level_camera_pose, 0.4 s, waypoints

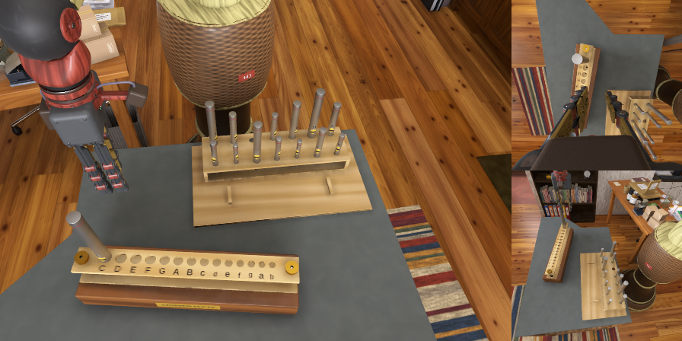R -231 506 358, 0 100 -1, -18 1 98, 36. Camera 860, 2 81 59, 100 -2 0
R442627340500600499482501598036

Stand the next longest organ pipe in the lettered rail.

R471633364500600500480500598036
